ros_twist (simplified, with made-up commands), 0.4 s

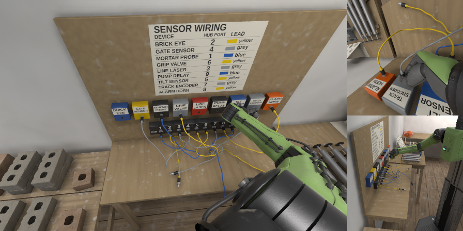R 365 -707 1061, 20 -98 0, -23 -5 -97, 0, tips 20 38 123, 15 61 126, 7 45 62, -10 43 55. Base. Head -34 46. Camera 117 -45 1625, 58 -39 -72, -56 -83 0

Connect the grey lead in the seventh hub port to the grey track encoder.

twist: {linear: {x: 0.000, y: 0.000, z: 0.000}, angular: {x: 0.00, y: 0.00, z: 0.00}}
gripper: {position: 0.003}
thumb: {thumb_x: -0.001, thumb_y: -0.089, thumb_z: 0.044}
index: {index_x: -0.019, index_y: 0.096, index_z: 0.047}
middle: {middle_x: 0.000, middle_y: 0.000, middle_z: 0.000}
ring: {ring_x: 0.000, ring_y: 0.000, ring_z: 0.000}
cmd_vel: {linear: {x: -0.001, y: 0.000}, angular: {z: -0.002}}
head: {pan: 0.00, tilt: 0.00}
